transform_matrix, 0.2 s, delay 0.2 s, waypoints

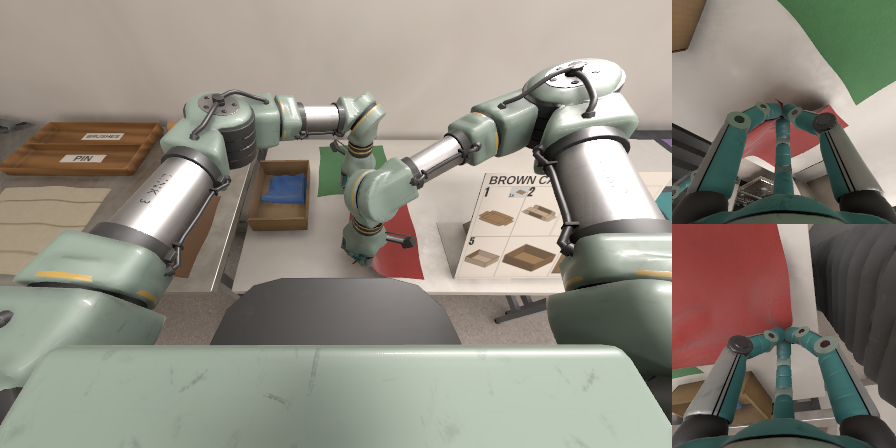R 335 -63 904, 1 0 -100, -70 71 -1, 1, tips 0 -7 147, 7 5 147, -9 5 147. L 545 -61 905, -2 0 -100, 97 -26 -1, 3, tips 0 6 147, 9 -7 147, -10 -7 145. Base. Head 0 57. Camera 97 -1 1421, 54 0 -84, 0 -100 0
right matrix: -0.709 -0.705 0.005 0.335 -0.705 0.709 -0.002 -0.063 -0.002 -0.005 -1.000 0.904; gripper: 0.001; thumb: 0.000 -0.007 0.147; index: 0.007 0.005 0.147; middle: -0.009 0.005 0.147
left matrix: 0.260 0.966 -0.016 0.545 0.966 -0.260 -0.003 -0.061 -0.007 -0.015 -1.000 0.905; gripper: 0.003; thumb: 0.000 0.006 0.147; index: 0.009 -0.007 0.147; middle: -0.010 -0.007 0.145
base: 0.000 0.000 0.000
head: -0.002 0.994

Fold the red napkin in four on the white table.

right matrix: -0.710 -0.704 0.005 0.335 -0.704 0.710 -0.005 -0.038 0.000 -0.007 -1.000 0.957; gripper: 0.006; thumb: 0.000 0.008 0.138; index: -0.012 -0.007 0.135; middle: 0.010 -0.006 0.135
left matrix: 0.260 0.966 -0.009 0.544 0.963 -0.259 0.076 -0.038 0.071 -0.029 -0.997 0.958; gripper: 0.001; thumb: 0.000 -0.011 0.138; index: -0.010 0.006 0.135; middle: 0.003 0.001 0.137
base: 0.000 0.001 0.000
